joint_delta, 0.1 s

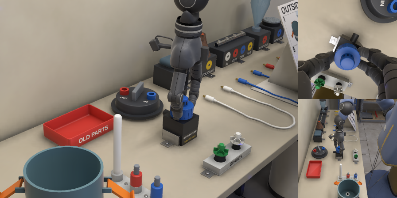R joints 139 5 -120 120 -45 30 -88, 550 116 91, 0 0 -100, 38 -93 0, 43, tips 0 -35 176, 15 30 178, -15 31 178. Torso joints 467. Camera -43 921 616, 58 -67 -46, -74 -67 4

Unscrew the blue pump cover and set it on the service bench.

R516493485501526506280485t500525492i500480494m500480494
